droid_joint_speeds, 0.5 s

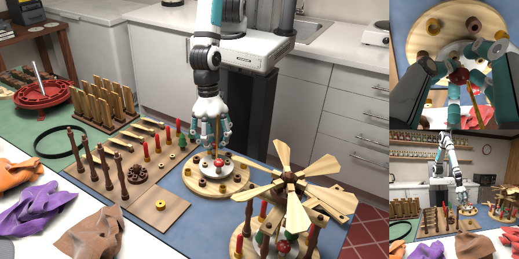R joints -22 26 126 26 17 -51, 499 209 933, 13 20 -97, 64 73 24, 28, tips 0 -9 146, 31 -10 146, 17 23 146, -17 23 146, -25 -8 147. Torso joints 753. Base. Camera 1142 616 1509, -66 -49 -57, -58 81 -2

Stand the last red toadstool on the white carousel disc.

[0.00, 0.03, -0.01, 0.04, -0.03, -0.05, 0.92, 0.000, 0.000, 0.000, 0.000, 0.000, 0.000, 0.000, 0.000, 0.000, 0.000, 0.000, 0.000, 0.000, 0.000, 0.000, 0.000, 0.000, 0.000, 0.000]
